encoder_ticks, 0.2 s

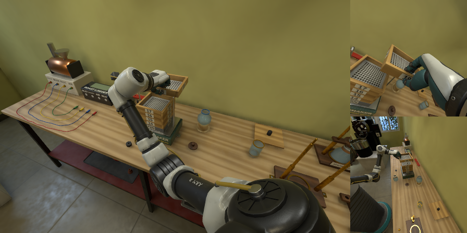R joints 42 6 88 -53 -93 45, 548 -421 369, 14 -44 -89, 31 -83 46, 9, tips 14 30 124, 25 52 126, 7 55 126, -10 43 56, -22 42 51. Torso joints 399. Base. Head -42 40. Camera 62 -61 730, 56 -51 -65, -67 -74 1
2530,2113,3048,1444,995,2564,9,14,30,124,25,52,126,7,55,126,-10,43,56,-22,42,51,399,0,0,2048,1570,2503

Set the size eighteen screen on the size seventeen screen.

2579,2081,2898,1408,1068,2643,0,19,47,119,21,41,121,6,48,122,-10,43,56,-22,42,51,399,0,0,2048,1571,2503
